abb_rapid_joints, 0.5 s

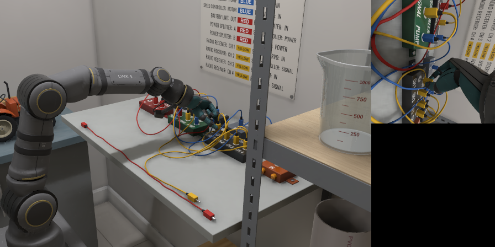R joints -6 7 -4 94 -43 32 -7, 583 -69 56, 26 -68 -68, 94 34 1, 0, tips 14 31 104, 13 49 105, 6 38 53. Torso joints 323. Base. Camera -134 -864 511, 56 73 -39, 80 -61 0
MoveAbsJ [-5.8,7.3,-4.0,93.9,-42.7,31.6,-6.9], vmax, fine, tool0;
g_MoveTo 0.2;
Set_thumb [14.1,31.0,104.1];
Set_index [13.2,49.4,105.2];
Set_middle [5.6,38.0,52.7];
Set_torso [322.8];
Set_base [0.0,0.0,0.0];

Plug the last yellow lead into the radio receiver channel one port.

MoveAbsJ [-6.2,7.3,-4.8,97.0,-45.8,29.3,-3.3], vmax, fine, tool0;
g_MoveTo 0.5;
Set_thumb [17.0,55.8,92.2];
Set_index [17.9,24.6,92.4];
Set_middle [5.6,38.0,52.6];
Set_base [0.0,-0.1,0.0];
